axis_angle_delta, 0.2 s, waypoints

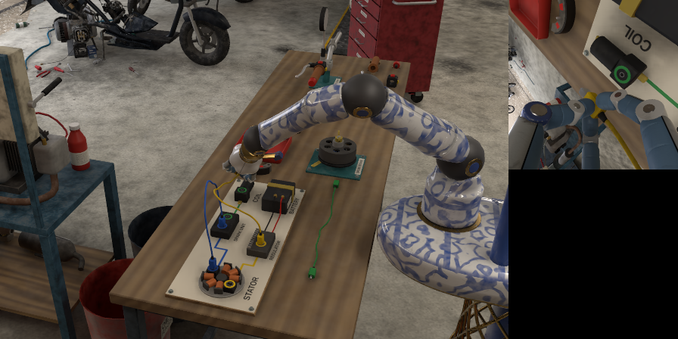R 648 -65 964, 38 -56 -74, 14 82 -55, 7, tips 0 -7 142, 13 5 144, -14 4 145. Base. Camera 189 1355 1857, 24 -82 -51, -96 -28 0

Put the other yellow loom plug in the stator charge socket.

position: -4.8 4.0 0.4; rotation: 0.57 -0.66 -0.50 15.1; gripper: 0.6; thumb: 0.0 0.9 -0.5; index: -2.8 -0.8 -1.9; middle: 2.9 -1.0 -2.0
base: 0.0 0.0 0.0
